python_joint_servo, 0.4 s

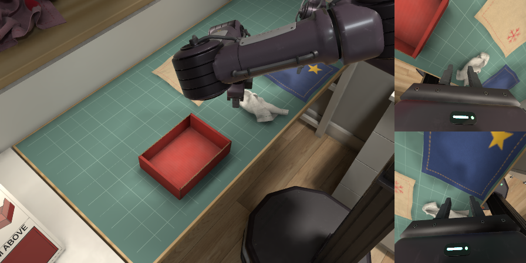R joints 27 47 -63 99 -61 -38 0, 361 -168 97, 5 11 -99, -87 -48 -9, 44. L joints 61 40 -101 98 -51 -20 -6, 397 97 126, 4 -21 -98, 56 -80 20, 35. Torso joints 921. Base. Camera -25 783 979, 39 -47 -79, -74 -67 3
right.servo_j([0.471, 0.814, -1.102, 1.734, -1.072, -0.658, 0.008])
right.gripper.move(0.044)
left.servo_j([1.069, 0.691, -1.756, 1.711, -0.889, -0.352, -0.102])
left.gripper.move(0.035)
torso.move(0.921)
base.move(0.000, 0.000, 0.000)

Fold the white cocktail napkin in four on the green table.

right.servo_j([0.432, 0.770, -1.075, 1.730, -1.105, -0.723, 0.242])
right.gripper.move(0.041)
left.servo_j([1.051, 0.758, -1.742, 1.746, -0.887, -0.350, -0.046])
